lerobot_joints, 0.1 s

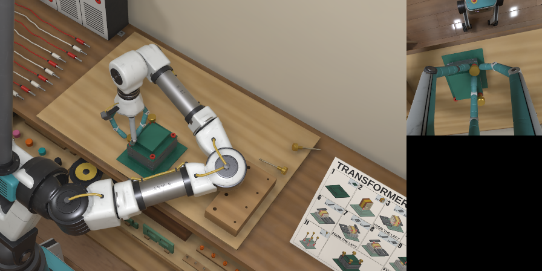R joints 116 44 -75 119 -72 105 -151, 421 -107 924, 0 0 -100, 63 77 0, 26, tips 0 -19 198, 17 10 199, -17 9 199. Torso joints 164. Base. Camera -334 -824 2343, 51 31 -80, 60 -80 6
{"j1.pos": 116.1, "j2.pos": 43.7, "j3.pos": -75.4, "j4.pos": 119.5, "j5.pos": -71.5, "j6.pos": 105.0, "j7.pos": -151.3, "grip.pos": 15, "thumb_x.pos": 0.0, "thumb_y.pos": -18.8, "thumb_z.pos": 198.0, "index_x.pos": 16.6, "index_y.pos": 10.4, "index_z.pos": 198.9, "middle_x.pos": -16.9, "middle_y.pos": 9.2, "middle_z.pos": 198.9, "t1.pos": 164.1, "forward.pos": 0.0, "left.pos": 0.0, "turn_left.pos": 0.0}

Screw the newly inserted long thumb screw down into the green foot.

{"j1.pos": 116.1, "j2.pos": 43.7, "j3.pos": -75.4, "j4.pos": 119.5, "j5.pos": -71.5, "j6.pos": 105.0, "j7.pos": -151.3, "grip.pos": 23, "thumb_x.pos": 0.0, "thumb_y.pos": -26.8, "thumb_z.pos": 199.0, "index_x.pos": 23.6, "index_y.pos": 14.4, "index_z.pos": 198.9, "middle_x.pos": -23.8, "middle_y.pos": 13.2, "middle_z.pos": 198.9, "t1.pos": 164.1, "forward.pos": 0.0, "left.pos": 0.1, "turn_left.pos": 0.0}
